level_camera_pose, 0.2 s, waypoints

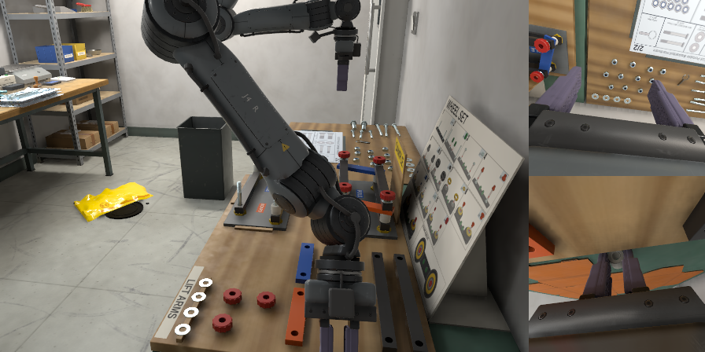R 95 463 416, -6 82 -57, 99 0 -10, 20. L 228 217 1239, 0 100 0, 19 0 98, 94. Base. Camera 1267, 0 38 92, 100 1 0
R524616354494582443599500490020 L557554560500600500519500598094 B500500500

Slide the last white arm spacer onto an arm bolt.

R523609356494584446599500489010
